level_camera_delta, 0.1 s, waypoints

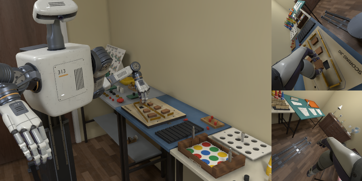R -290 382 634, 0 100 0, 76 0 -65, 96, tips 15 -12 123, 21 106 124, 4 106 125, -13 107 122, -28 104 102. L 12 677 1692, 7 98 17, -44 -12 89, 29, tips 15 -24 124, 24 -68 125, 6 -68 125, -10 -42 56, -22 -42 51. Base. Camera 751, -2 34 94, 100 5 0

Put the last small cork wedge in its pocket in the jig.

R501500500 L490517500500506500486t502483495i499509498m500509497r500500501l501502502 B500500500
